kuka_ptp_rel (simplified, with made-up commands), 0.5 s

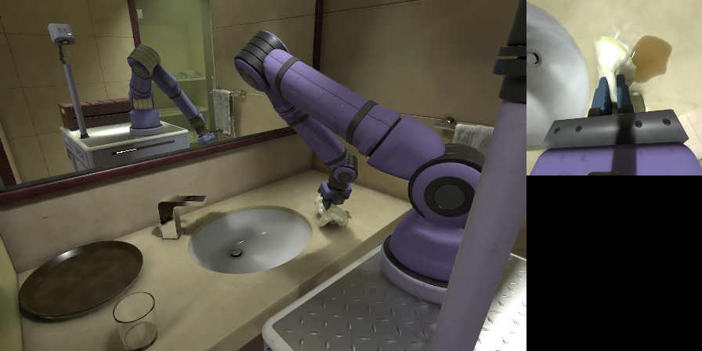R joints -20 61 -50 140 137 48 64, 647 -257 875, 41 -18 -89, -39 -92 0, 11. Camera 56 493 1367, 73 -56 -38, -61 -79 -1

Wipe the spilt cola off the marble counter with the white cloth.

PTP_REL {A1 2.67, A2 5.54, A3 2.72, A4 -2.63, A5 3.54, A6 2.57, A7 -1.30}
GRIP(8.7)
